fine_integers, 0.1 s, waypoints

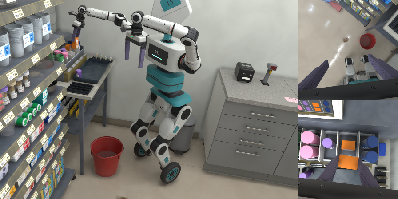R 403 -754 249, 17 -20 -96, -77 -64 -1, 55. L 428 107 381, 0 0 -100, 0 -100 0, 128. Base. Camera 1307 1252 952, -59 -64 -49, -78 62 12
40281,-75408,24863,27270,-12770,3710,5546,42803,10650,38082,31403,14,11,12800,0,0,0

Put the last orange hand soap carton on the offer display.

40658,-75859,24184,27779,-11698,3890,5024,42750,10647,38041,31401,13,2,12800,0,0,-4
